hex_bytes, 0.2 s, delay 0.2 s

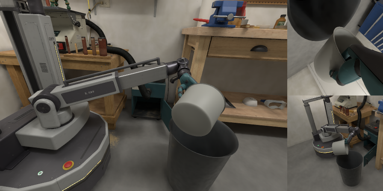R 183 260 515, -58 15 -80, 75 48 -46, 0, tips 16 42 121, 21 57 121, 4 52 123, -13 54 119, -28 55 107. Camera 842, 2 45 89, 100 -4 0

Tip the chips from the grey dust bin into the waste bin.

7B582573B87B54B7C7FEC800800800800800800800800800800800800800800800
